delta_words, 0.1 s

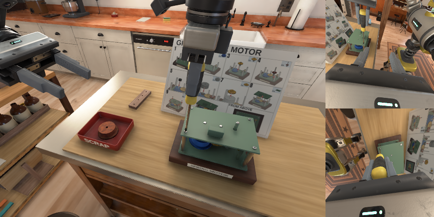R 63 173 276, -4 100 1, 28 0 96, 29. L -170 147 248, 89 35 -30, -32 0 -95, 59. Base. Head 18 41. Camera 461, 0 66 75, 100 0 0

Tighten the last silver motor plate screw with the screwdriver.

R up 5 near 1 ccw 18 close 10 L right 0 B500500500
